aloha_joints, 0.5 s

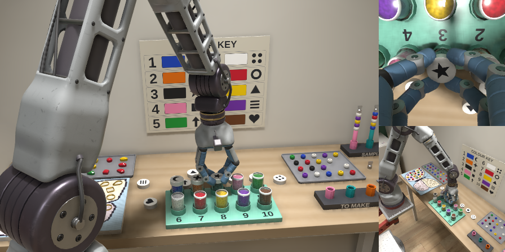R joints 42 22 125 -7 33 -124, 619 -307 63, -3 -6 -100, 3 100 -6, 11, tips 19 -14 145, 18 13 145, -18 10 145, -18 -11 145. Torso joints 345. Camera -156 -170 537, 92 -8 -39, -10 -99 -3
[0.731, 0.380, 2.175, -0.128, 0.574, -2.168, 0.09, 0.019, -0.014, 0.145, 0.018, 0.013, 0.145, -0.018, 0.010, 0.145, -0.018, -0.011, 0.145, 0.345]

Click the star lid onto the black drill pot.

[0.731, 0.408, 2.185, -0.136, 0.538, -2.158, 0.00, 0.018, -0.001, 0.140, 0.019, -0.006, 0.136, -0.018, -0.007, 0.137, -0.018, 0.008, 0.137, 0.345]
